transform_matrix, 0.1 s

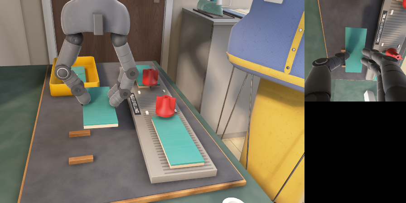R 746 -47 95, 1 1 -100, -90 43 -1, 33, tips 0 -28 177, 15 28 179, -15 28 179. Camera 967 361 318, -58 -67 -46, -77 63 5
matrix: -0.428 -0.904 0.011 0.746 -0.904 0.428 0.005 -0.047 -0.009 -0.007 -1.000 0.095; gripper: 0.033; thumb: 0.000 -0.028 0.177; index: 0.015 0.028 0.179; middle: -0.015 0.028 0.179

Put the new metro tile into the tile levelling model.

matrix: -0.440 -0.898 0.008 0.699 -0.898 0.440 0.005 -0.071 -0.008 -0.005 -1.000 0.096; gripper: 0.019; thumb: 0.000 0.001 0.164; index: 0.015 0.004 0.170; middle: -0.015 0.003 0.170
